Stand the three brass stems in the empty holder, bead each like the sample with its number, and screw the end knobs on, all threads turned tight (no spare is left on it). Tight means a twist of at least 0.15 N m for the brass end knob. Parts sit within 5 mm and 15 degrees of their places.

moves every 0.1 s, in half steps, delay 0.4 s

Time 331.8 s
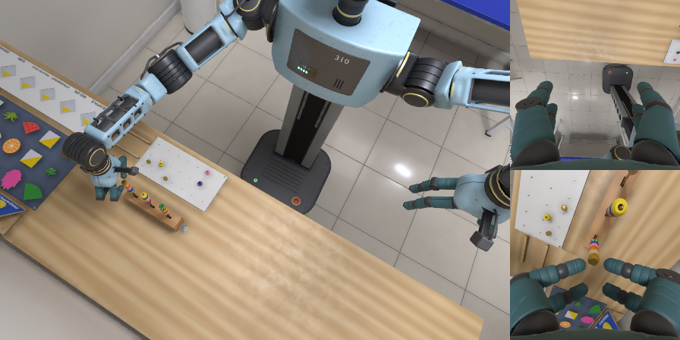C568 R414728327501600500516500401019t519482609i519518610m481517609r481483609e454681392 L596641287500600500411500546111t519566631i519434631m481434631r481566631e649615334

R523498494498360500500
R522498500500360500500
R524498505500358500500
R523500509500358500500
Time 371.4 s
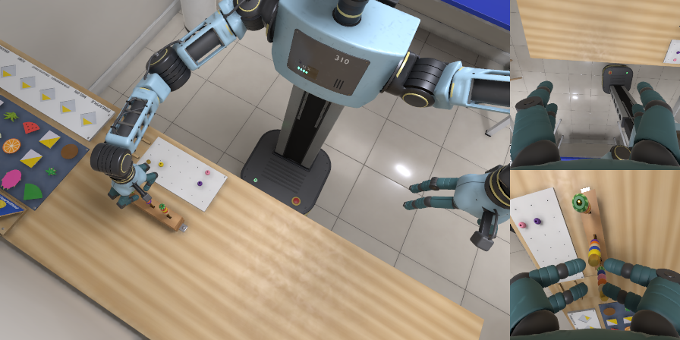C568 R429728322500600500449500414020t519482609i519518609m481517609r481483609e452682394 L596641287500600500411500546111t519566631i519434631m481434631r481566631e649616334

R512498483500358502500e506478479
R516498486500358502500
R519498488498358500500
R521500494500358500500
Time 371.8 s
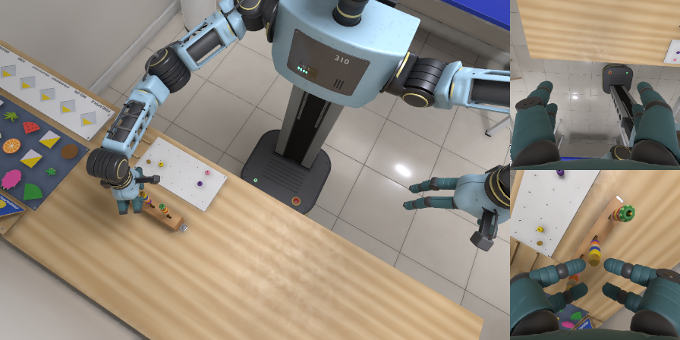C568 R428728318500600500521499402020t519482609i519518609m481517609r481483609e453679391 L596641287500600500411500546111t519566631i519434631m481434631r481566631e649616334

R522498498500358500500
R524498503500358500500
R523498509500358500500
R523500513498358500500
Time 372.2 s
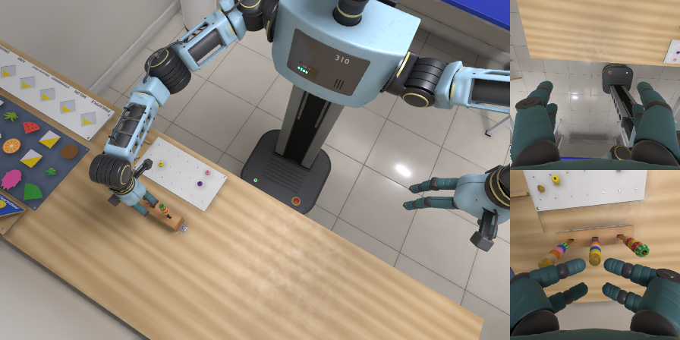C568 R431728315500600500592500461020t519482609i519518609m481517609r481483609e454676389 L597641287500600500411500546111t519566631i519434631m481434631r481566631e650615334

R518498516498358500500
R516500520500364500500
R508500517500404500500
R505500511500450500500e493492505
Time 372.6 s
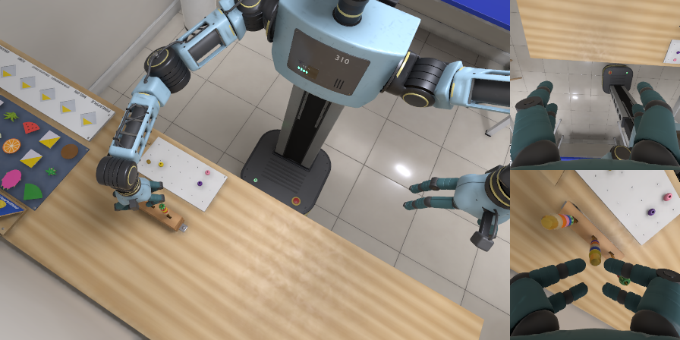C568 R435727315500600500594500533020t519482609i519518609m481517609r481483609e453676389 L597641287500600500411500546111t519566631i519434631m481434631r481566631e650615334

hold
hold
hold
Rt500505500i500495500m500495501r500505500
